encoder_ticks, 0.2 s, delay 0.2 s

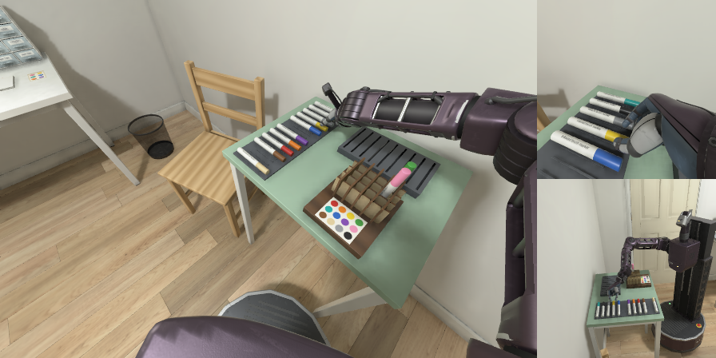R joints 105 19 -121 81 56 -42 130, 671 -9 41, 29 51 -81, 86 -50 -1, 11, tips 13 23 104, 12 56 106, 6 36 62, -9 34 56, -18 33 50. Torso joints 496. Base. Camera 123 20 410, 59 17 -79, 28 -96 0
3244,2265,668,2968,2682,1565,3527,11,13,23,104,12,56,106,6,36,62,-9,34,56,-18,33,50,496,0,0,2048

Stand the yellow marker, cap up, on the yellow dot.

3238,2266,665,2969,2670,1569,3537,11,13,23,104,12,56,106,6,37,62,-8,34,55,-18,33,50,495,0,0,2048
